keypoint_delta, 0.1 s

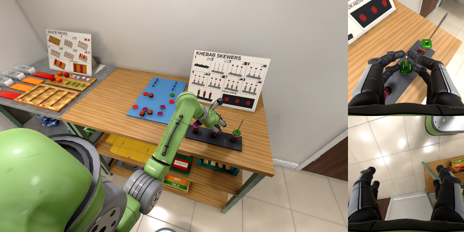R 545 733 6, 0 100 0, -88 0 48, 126, tips 18 -74 147, 18 74 147, -18 74 147, -18 -74 147. L 208 522 458, 65 71 28, 40 1 -92, 5, tips 18 10 145, 18 -10 144, -18 -21 146, -18 21 146. Base. Head 29 46. Camera 1492, 0 72 70, 100 0 0

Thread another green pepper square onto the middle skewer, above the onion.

R500500500i500500500m500500500 L500507500498499503502499495t500500500i500500500m500509497r500491498 B500500500 E499500
